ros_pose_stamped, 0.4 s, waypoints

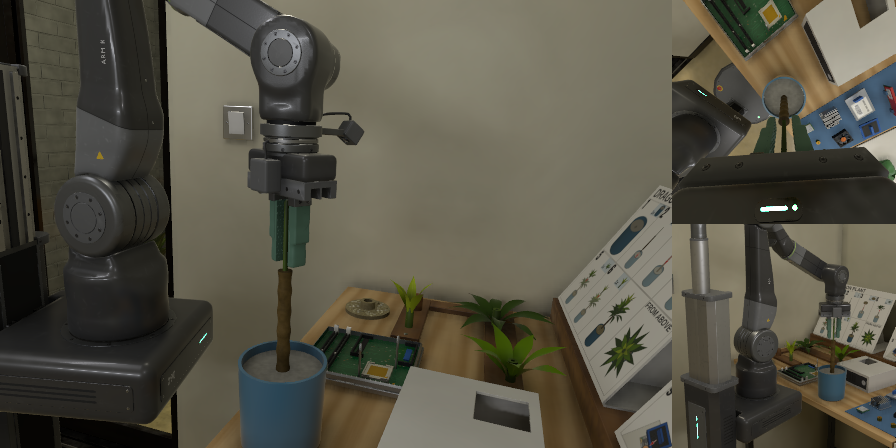R 347 -130 251, 0 0 -100, 73 -69 0, 22. Base. Camera 437 -665 407, -6 98 -21, 100 7 5
pose: {position: {x: 0.3470, y: -0.1299, z: 0.2512}, orientation: {x: -0.918, y: -0.396, z: -0.001, w: 0.001}}
gripper: {position: 0.0221}
base: {forward: 0.0000, left: 0.0000, turn_left: 0.000}

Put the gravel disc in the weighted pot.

pose: {position: {x: 0.3512, y: -0.1241, z: 0.3481}, orientation: {x: -0.918, y: -0.397, z: -0.001, w: 0.001}}
base: {forward: 0.0002, left: 0.0001, turn_left: 0.000}
